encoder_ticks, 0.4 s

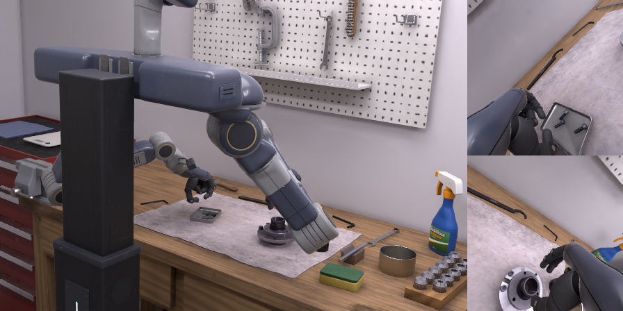R joints 37 41 -77 118 10 -105 60, 439 -113 120, 0 0 -100, 98 -19 0, 48, tips 15 15 125, 24 79 126, 6 78 125, -10 40 66, -22 39 59. L joints 86 31 -104 117 18 -63 19, 446 173 51, 12 -3 -99, -97 22 -12, 9, tips 17 -29 107, 18 -63 108, 6 -43 74, -10 -40 66, -21 -39 60. Torso joints 678. Base. Camera -932 -956 677, 78 57 -26, 60 -80 4
2465,2512,1175,3393,2160,858,2732,48,15,15,125,24,79,126,6,78,125,-10,40,66,-22,39,59,3024,2405,862,3377,2256,1326,2261,9,17,-29,107,18,-63,108,6,-43,74,-10,-40,66,-21,-39,60,678,0,0,2048

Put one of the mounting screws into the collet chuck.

2465,2512,1175,3394,2159,857,2732,49,15,15,125,24,79,126,6,78,125,-10,40,65,-21,40,59,3001,2344,860,3325,2156,1334,2316,5,18,-33,105,18,-60,107,6,-44,74,-10,-40,65,-21,-39,59,678,0,0,2048
